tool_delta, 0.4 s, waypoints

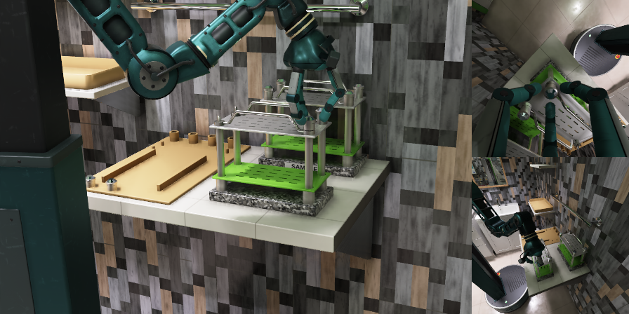R 132 320 1194, 0 100 0, -99 0 17, 36, tips 0 -26 152, 24 14 152, -23 13 152. Base. Camera 525, -1 32 95, 100 3 0

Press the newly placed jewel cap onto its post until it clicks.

R500500489500500500487t500508500i496497500m505497500 B500500500
